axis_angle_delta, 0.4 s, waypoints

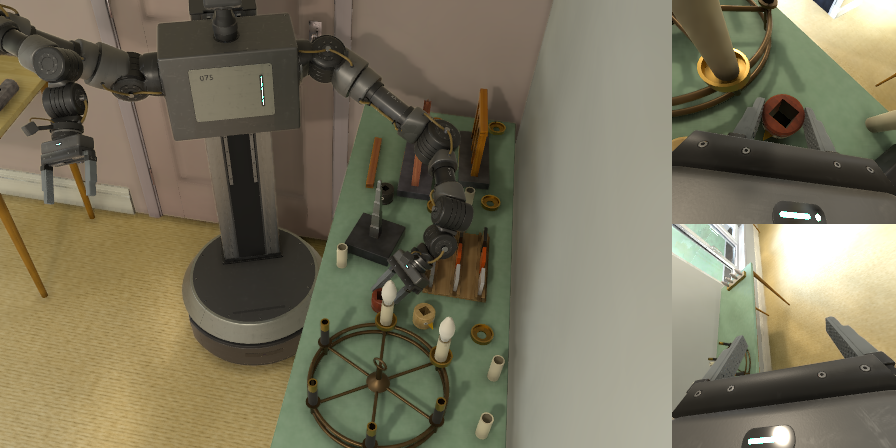R 515 -373 422, 81 -4 -58, -33 -86 -40, 110. L 619 316 42, 23 -73 -64, -95 -30 -1, 53. Base. Camera 1646 -3 1467, -67 13 -73, 17 98 1

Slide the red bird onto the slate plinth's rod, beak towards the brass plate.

right position: 0.0 0.0 0.0
left position: -0.6 0.4 15.5; rotation: -0.01 0.01 1.00 25.0; gripper: 4.1
base: 0.0 0.0 0.0
